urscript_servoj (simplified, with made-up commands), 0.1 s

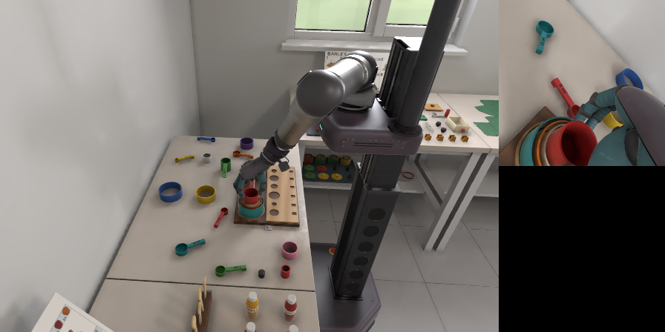R joints -63 81 -33 132 -5 -55 57, 365 105 100, -1 -1 -100, 98 18 -1, 46, tips 15 16 124, 24 77 125, 6 77 125, -10 42 56, -22 41 51. Torso joints 891. Base. Camera 348 966 845, 2 -81 -59, -100 -4 2
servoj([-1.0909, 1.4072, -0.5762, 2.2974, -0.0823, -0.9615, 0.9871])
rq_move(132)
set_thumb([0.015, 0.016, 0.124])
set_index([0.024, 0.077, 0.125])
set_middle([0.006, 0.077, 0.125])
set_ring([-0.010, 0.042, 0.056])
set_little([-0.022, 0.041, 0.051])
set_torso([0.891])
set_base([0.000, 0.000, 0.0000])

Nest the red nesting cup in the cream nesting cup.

servoj([-1.0850, 1.4375, -0.5626, 2.2770, -0.0629, -0.9695, 0.9835])
rq_move(172)
set_thumb([0.016, 0.033, 0.121])
set_index([0.023, 0.067, 0.124])
set_middle([0.006, 0.069, 0.123])
set_little([-0.021, 0.041, 0.052])
set_base([0.000, 0.000, -0.0001])
